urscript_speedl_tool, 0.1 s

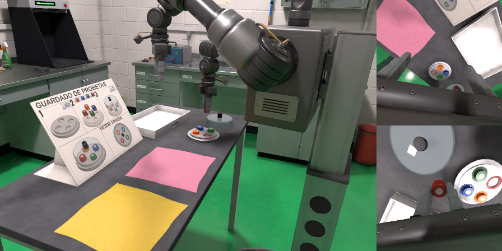R 106 428 1371, 0 100 1, 32 1 -95, 29. L -108 221 1143, -1 100 0, -23 -1 97, 110. Base. Camera 532, 1 36 93, 100 -3 0

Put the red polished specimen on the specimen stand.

speedl(in_tool([-0.091, 0.227, 0.015, 0.00, 0.00, 0.00]), a=5) # right
rq_move(214) # right
speedl(in_tool([0.000, 0.000, 0.000, 0.00, 0.00, 0.00]), a=5) # left
rq_move(0) # left
set_base([0.000, 0.000, 0.00])
